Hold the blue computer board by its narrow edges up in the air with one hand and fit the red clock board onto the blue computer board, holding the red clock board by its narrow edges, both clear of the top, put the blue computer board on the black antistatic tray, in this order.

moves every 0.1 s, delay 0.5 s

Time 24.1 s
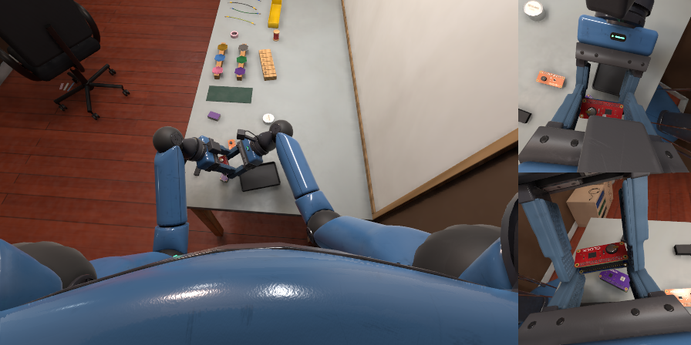C564 R475678342422557475470501595064e547643281 L479669343558580517530498405064e449648258

hold
L500498500
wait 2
L499500499499500501500
R499501499 L499503499498500503500
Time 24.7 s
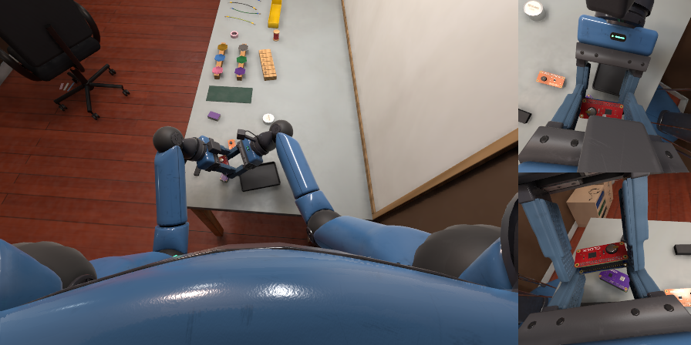C564 R475678342422557475470501595064e547643281 L480669343558580517530498405064e449648258

L500506500
R500499500 L500509500
L501510500
L501511500500500501500
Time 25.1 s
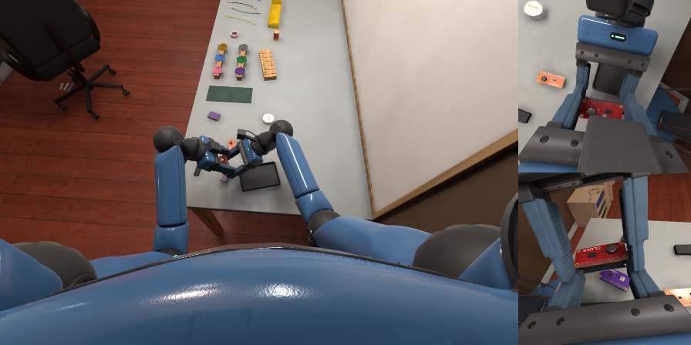C564 R475678342422557475470501595064e547643281 L480669344558580517530498405064e449648258

L501512500
L501512500
